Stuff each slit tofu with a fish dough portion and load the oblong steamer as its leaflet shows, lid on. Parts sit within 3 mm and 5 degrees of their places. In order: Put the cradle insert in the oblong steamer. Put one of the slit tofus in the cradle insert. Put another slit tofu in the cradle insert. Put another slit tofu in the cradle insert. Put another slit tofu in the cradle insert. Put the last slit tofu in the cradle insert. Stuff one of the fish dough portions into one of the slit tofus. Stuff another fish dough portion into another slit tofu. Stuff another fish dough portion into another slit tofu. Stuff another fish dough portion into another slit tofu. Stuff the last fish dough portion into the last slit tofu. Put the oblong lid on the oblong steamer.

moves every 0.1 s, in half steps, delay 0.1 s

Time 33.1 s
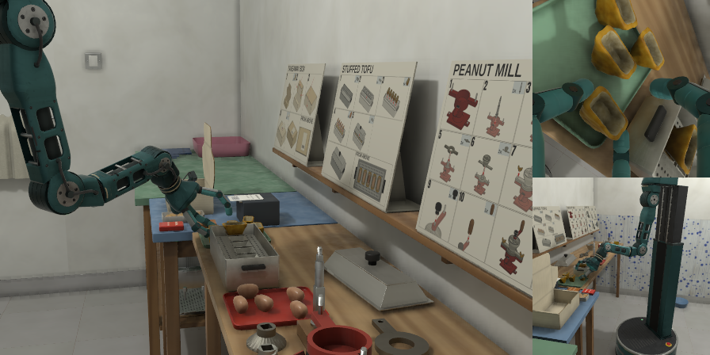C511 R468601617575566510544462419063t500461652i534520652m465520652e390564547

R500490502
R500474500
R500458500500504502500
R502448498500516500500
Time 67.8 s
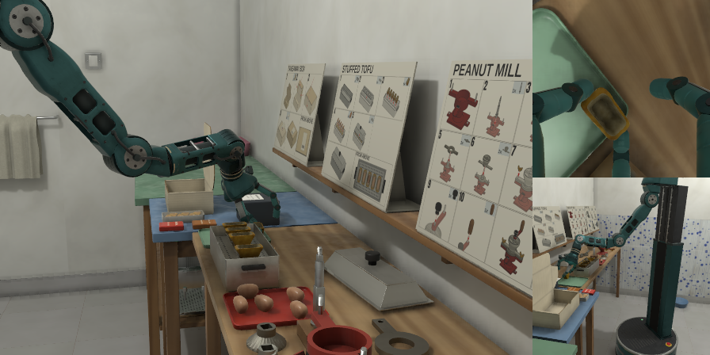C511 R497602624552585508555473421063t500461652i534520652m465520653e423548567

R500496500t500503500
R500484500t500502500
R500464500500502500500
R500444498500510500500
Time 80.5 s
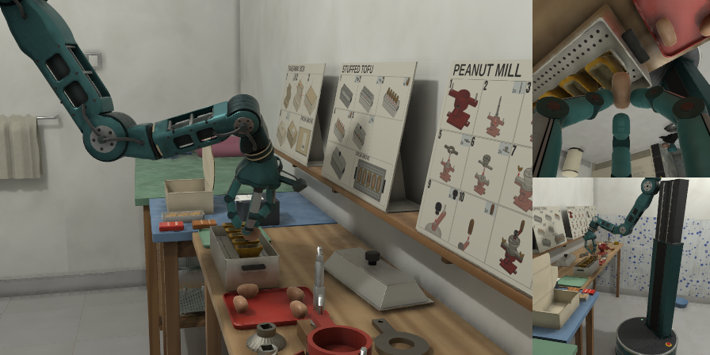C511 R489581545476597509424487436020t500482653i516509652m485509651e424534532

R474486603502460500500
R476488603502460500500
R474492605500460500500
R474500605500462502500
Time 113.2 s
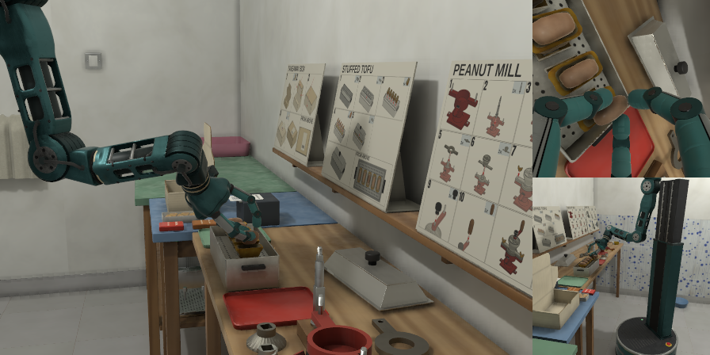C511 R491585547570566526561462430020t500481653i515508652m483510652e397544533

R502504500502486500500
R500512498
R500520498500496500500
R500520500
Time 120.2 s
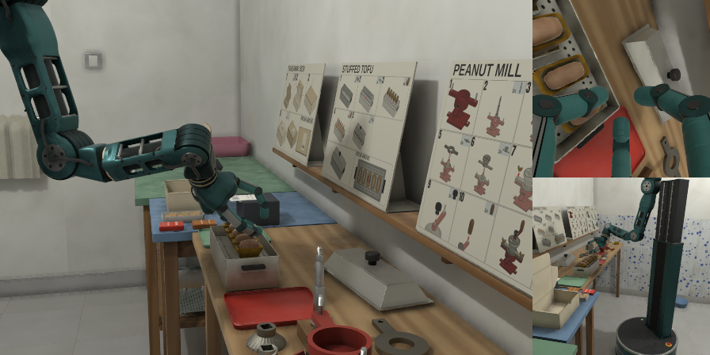C511 R496581546569566529564462433031t500476653i520512652m480512653e402543532

R550494495498522491500
R547492497498522489500
R544492496498518489500
R542494496499512494500
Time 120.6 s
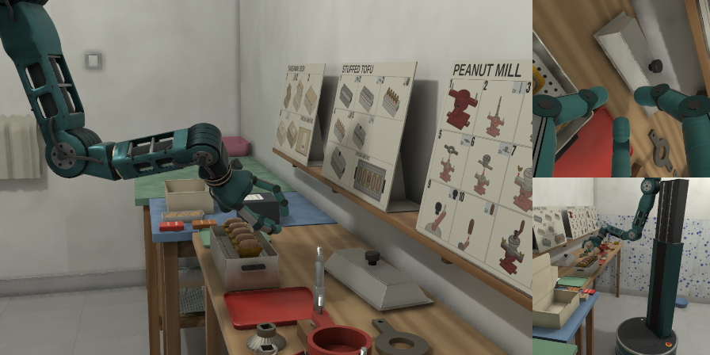C511 R506579545577562518551458425031t500476653i520512652m480512653e406542532

R527496497
hold
hold
hold
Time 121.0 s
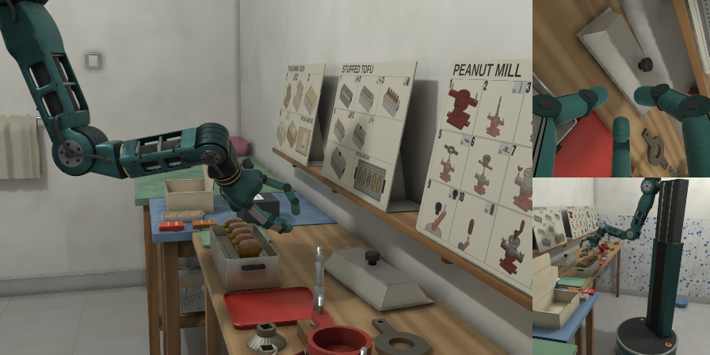C511 R511579544578561515548457424031t500476653i520512652m480512653e409541532

hold
hold
hold
hold
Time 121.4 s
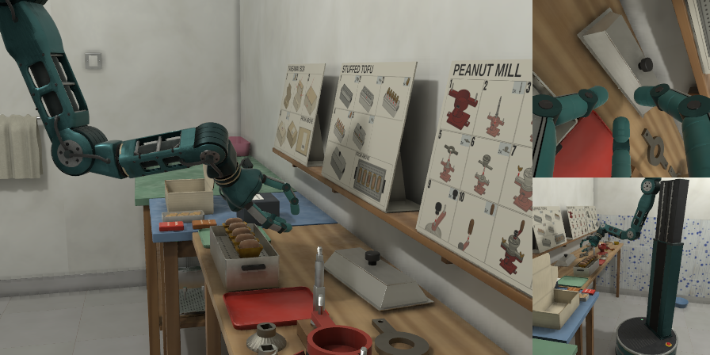C511 R511579544578561515548457424031t500476653i520512652m480512653e409541532

Re500512500
R500498500e500522500
Re502528500
Re504530501
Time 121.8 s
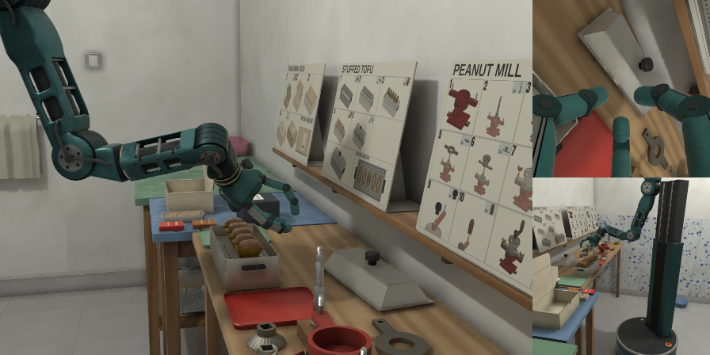C511 R511579544578561515548457424031t500476653i520512652m480512653e409544532

Re504534499
Re506538499
Re506538499
Re508538500
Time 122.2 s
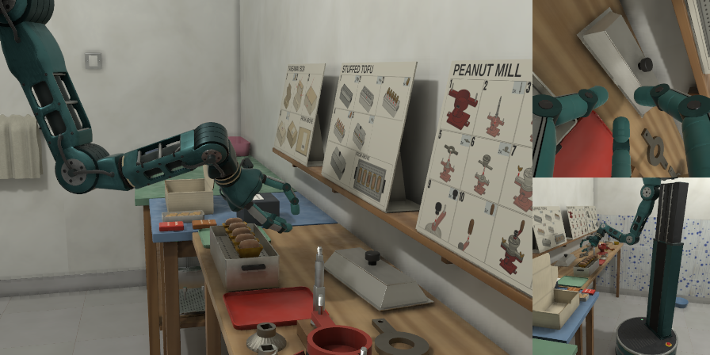C511 R511579544578561515548457424031t500476653i520512652m480512653e410550532

Re510538500
Re511540498
Re513540498
Re513538498
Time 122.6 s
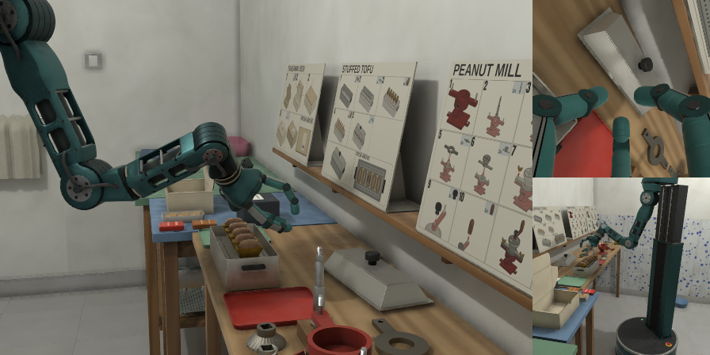C511 R511579544578561515548457424031t500476653i520512652m480512653e412557532

R500500500e513534498
Re511530498
R500500500e510524500
Re508518500
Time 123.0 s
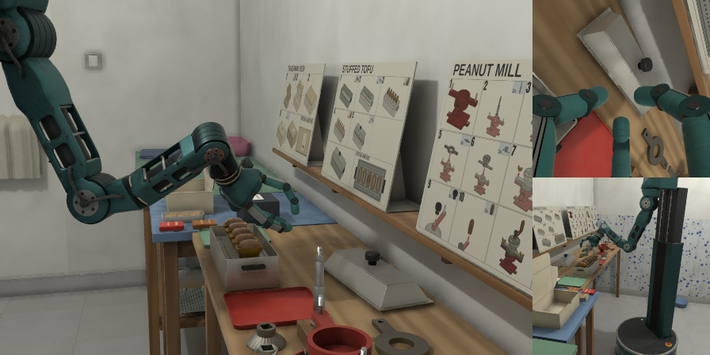C511 R511579544578561515548457424031t500476653i520512652m480512653e415564531

R500502500
Re502508500
hold
hold
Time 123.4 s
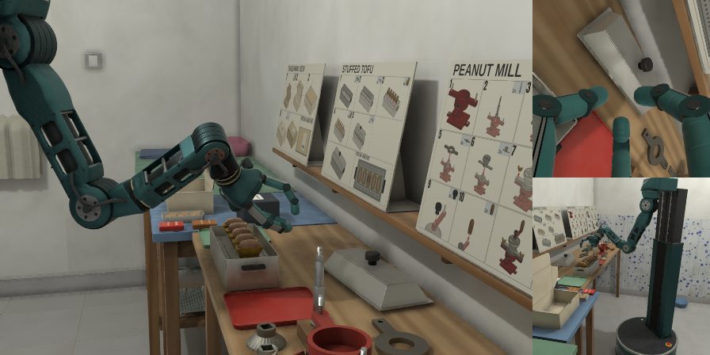C511 R511579544578561515548457424031t500476653i520512652m480512653e416567531

hold
hold
R526510501501508494500t500495500i504503501m496503500
R555520502502516488500t500492500i508504501m492504500
R577528504503524484500i507504500
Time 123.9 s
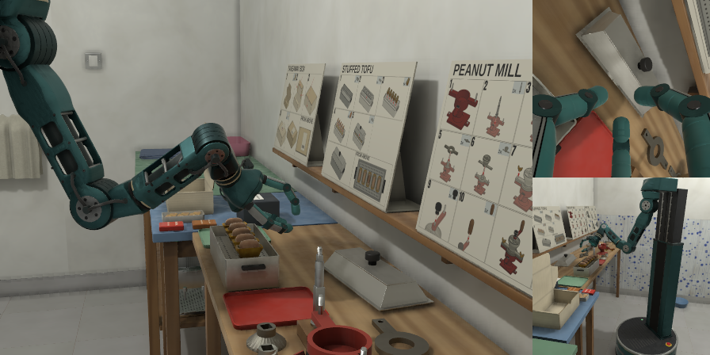C511 R514580544580559512544456422035t500473653i522513652m478513653e417567532

R584530506502530480500
R584532506502532478500
R580530505504530478500
R577528504504528478500
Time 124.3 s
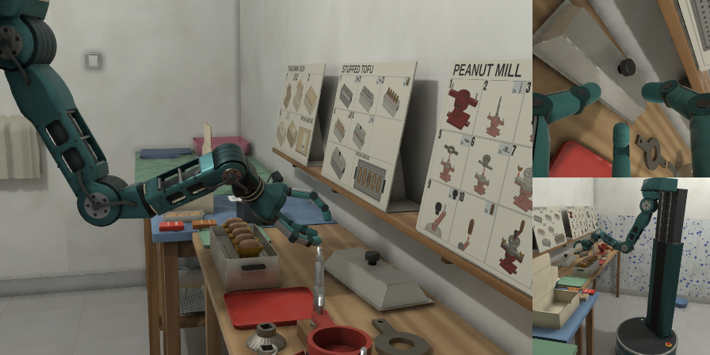C511 R529585544587549498525453415047t500468653i528516652m472516653e419566534

R571524503503524482500
R560522503502516488500
R548516503501510492500
R528510501
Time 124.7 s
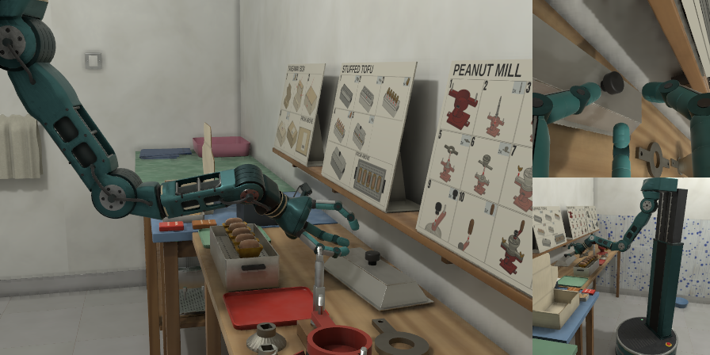C511 R544590544591539485505454412048t500468653i528516652m472516653e426562537

hold
hold
hold
R515504499
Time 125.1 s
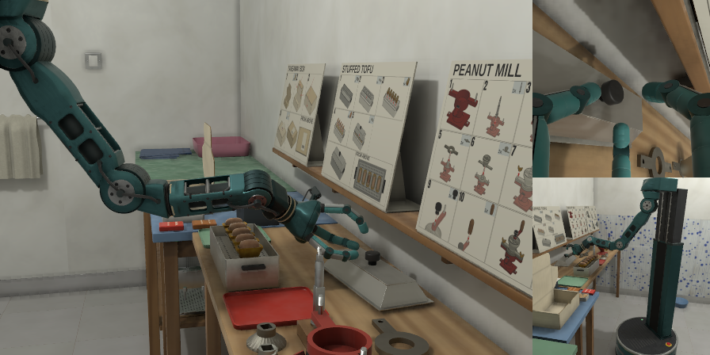C511 R547591544591537483502454411048t500468653i528516652m472516653e429561537

R529510497
R536514495
R534516494
R527512495
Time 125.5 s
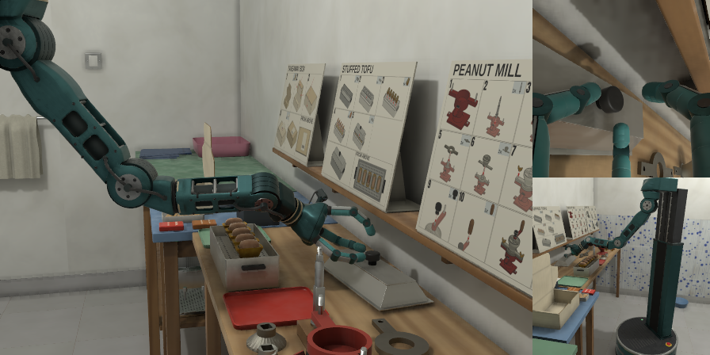C511 R553594544591537483502454411048t500468653i528516652m472516653e436556537

R521506496
R511504498
hold
hold
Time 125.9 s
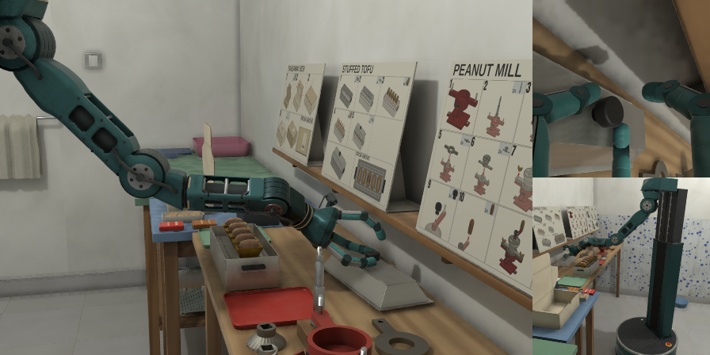C511 R556595543591537483502454411048t500468653i528516652m472516653e439553537

hold
Rt500506500i496497500m505497500
Rt500512500i491495500m510494500
Rt500511500i490494500m511494500
Rt500506500i496498500m505497500
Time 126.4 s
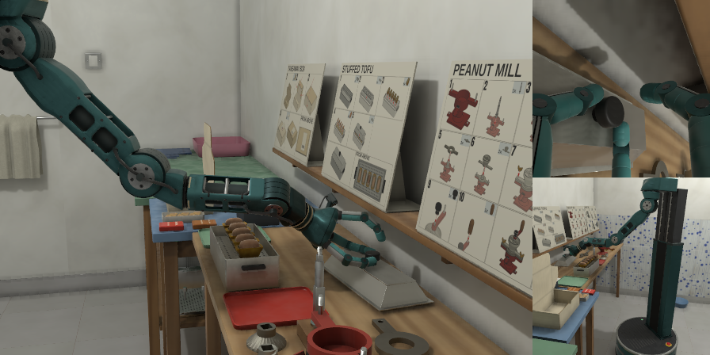C511 R556595543591537483502454411038t500474653i525514652m476514653e439553537

Rt500500499i496498500m500500499
Rt500511495i491495495m514492493
Rt500521491i480489489m525486487
Rt500527486i475485482m532481479
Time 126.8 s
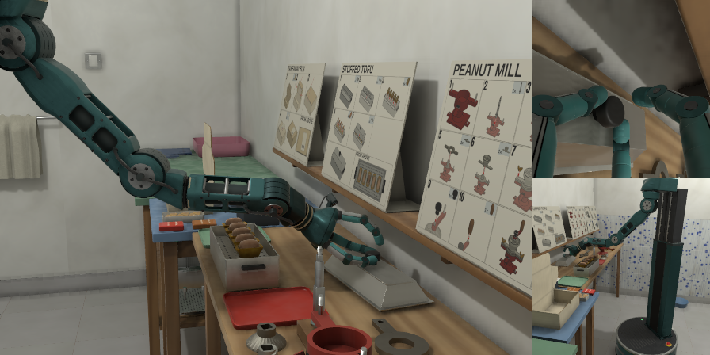C511 R556595543591537483503454411030t500476653i517510652m478513653e439553537

R500496500i482490488m531482480
R500494500t500525487i493496495
R490488498i497498499m531482480
R472480495
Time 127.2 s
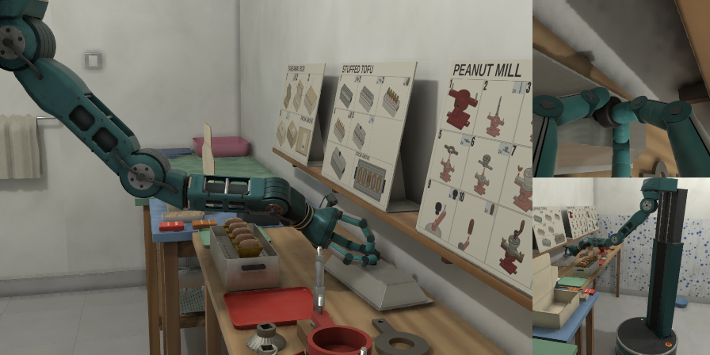C511 R556595543591537483503454411015t500478653i499500641m479512653e439553537

R449468499t500520491i503502503m525485486
R429452509500502498500t500518491i504502503m523486487
R414442522500504498500t500521490i501500501m526484485
R408440533500506500500t500523489i496497497m528483483
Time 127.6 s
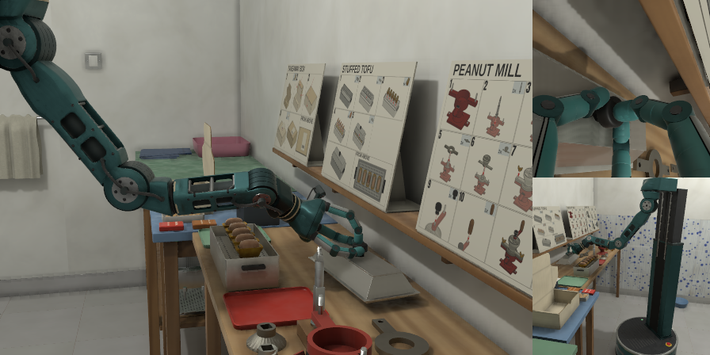C511 R545587544591537483502454411016t500478653i502501643m479512653e425563538

R407442541498506500500t500525487i492496494m531482480
R406444543498506500500i494497495
R406446543500506500500i496498497m530482481
R404446545500508500500
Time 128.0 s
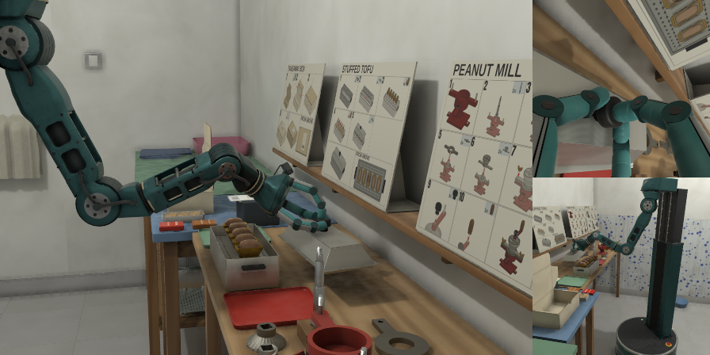C511 R528577551590537479499453412015t500478653i500500642m479512653e414569540

R404450545500508498500
R402452546500506498500
R404466545500506500500
R404484543500506500500
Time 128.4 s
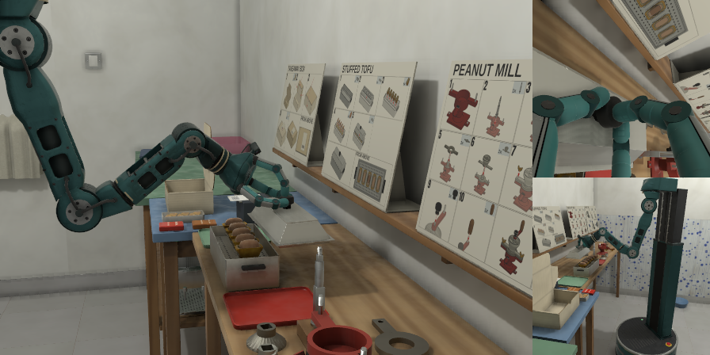C511 R506566561589537475494454412015t500478653i500500642m479512653e400573543

R413508538
R429530531500504500500
R449540521
R464540516
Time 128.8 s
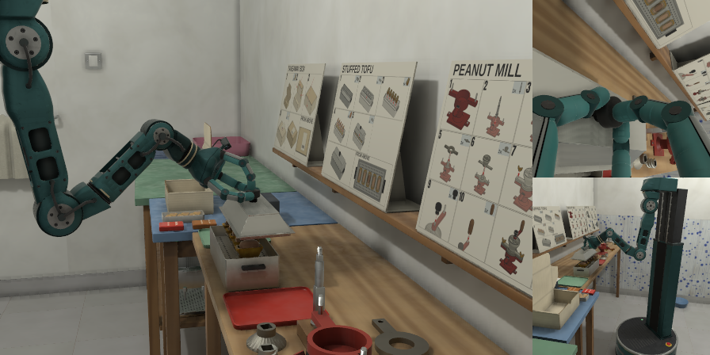C511 R491568567588537472492454412015t500478653i500500642m479512653e390574541

R478528510
Rt500524488m529482482
R498502502
hold
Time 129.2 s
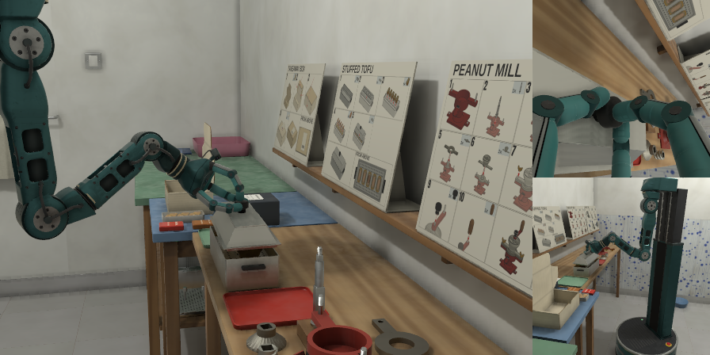C511 R486574570588537472491454412015t500478653i500500642m479512653e385575539

hold
R498504500499498504500
R498510502499498506500
R500516502501498506500
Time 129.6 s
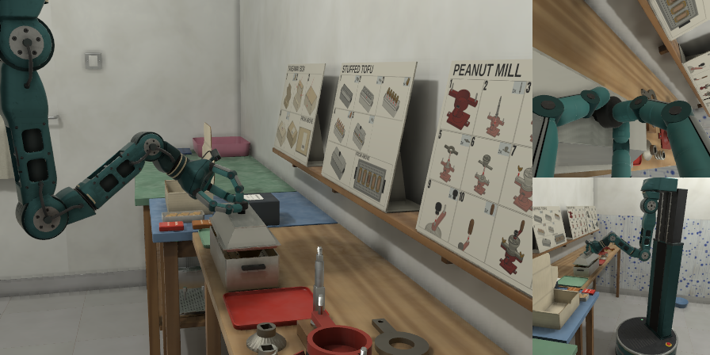C511 R486574570588539472493453412015t500478653i500500642m479512653e385575539

R500522502
R500522500500500500500
R500516500
R498508500
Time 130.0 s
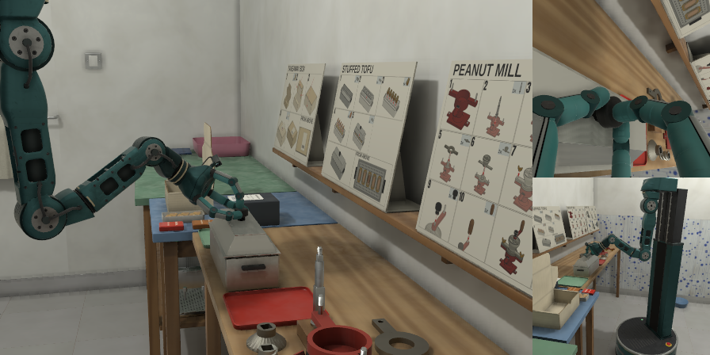C511 R486579570587540473494453412015t500478653i500500642m479512653e384575538

R500502500
R500500500
Rm529482482
Rt500518492i497499498m522486488
Rt500506498i499500499m508495497
R500498500t500499500i501500500m499500500
Rt500499500
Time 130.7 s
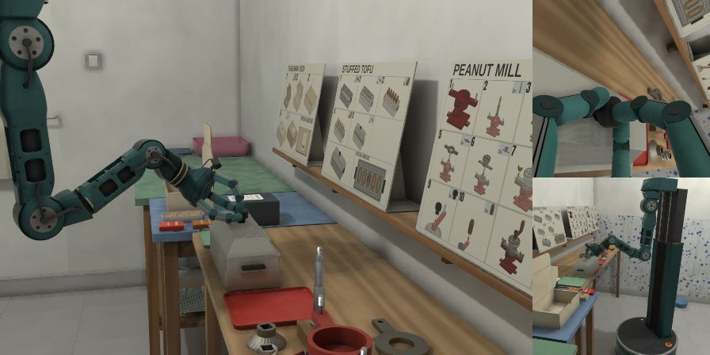C511 R486579570587540473494453412015t500477653i500500642m478512653e383575538

R500496500t500499500i503501501m499501500
R491486502t500498500i503502501m499501500
R480470506t500495499i509505503m496502499
R461456511t500490499i520512507m492505499
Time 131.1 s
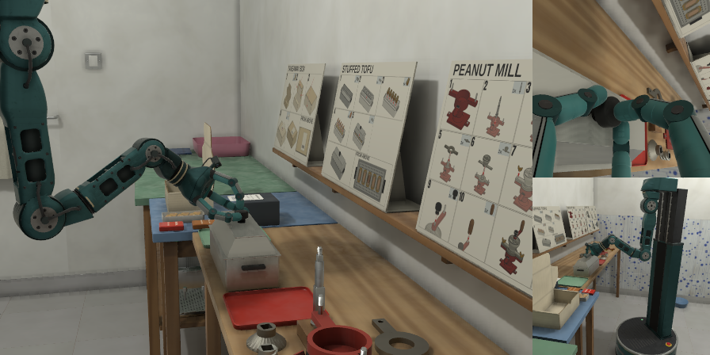C511 R485578570587540473494453412020t500475653i502501642m476514653e384575538

R446446516t500492499i522513508m494503499
R437444519i518511507m497502500
R437446519t500499500i511506504
R444454516i506503502
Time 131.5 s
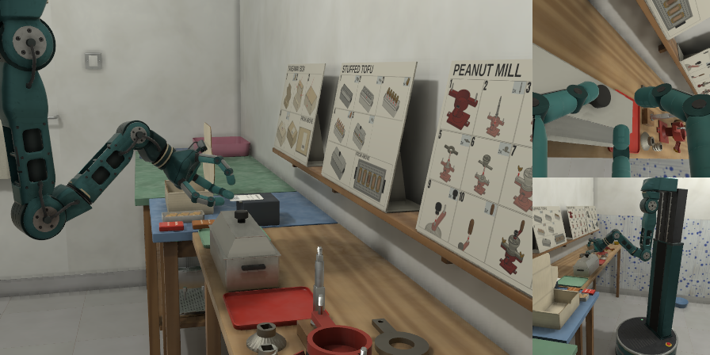C511 R475568573588540473494453412047t500466652i523513650m470517652e383575538

R455462512i503502501
R474478507
hold
hold
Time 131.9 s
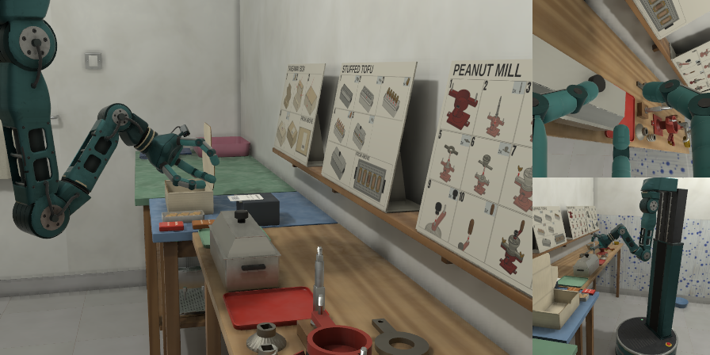C511 R466560576588540473494453412052t500465652i529517652m470517653e384575540

hold
hold
hold
hold
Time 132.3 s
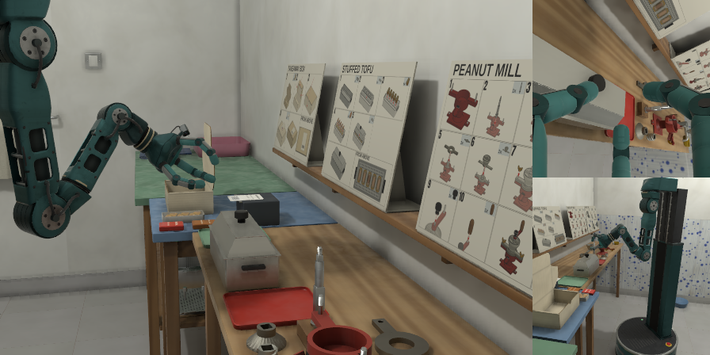C511 R466560576587540473494453412052t500465652i529517652m470517653e384575540

hold
hold
hold
hold
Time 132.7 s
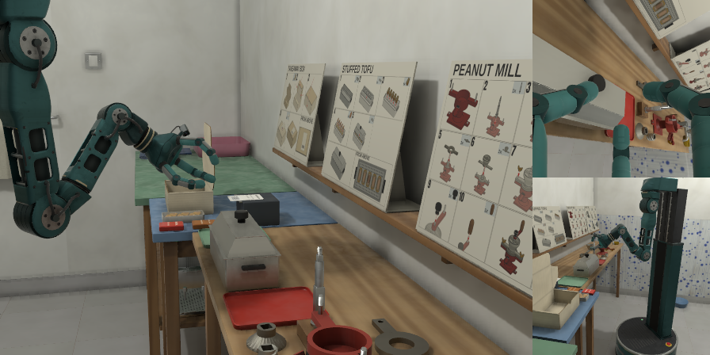C511 R466560576587540473494453412052t500465652i529517652m470517653e384575540

done
